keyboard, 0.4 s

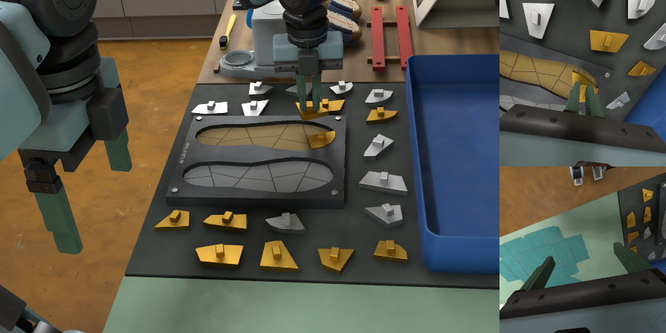R -180 396 500, 0 100 0, 23 0 97, 110. L 50 622 1008, -1 100 0, 100 1 -5, 11. Base. Camera 695, -5 60 80, 100 9 0

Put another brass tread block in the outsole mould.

L> d3 f18 s3 e3 x11
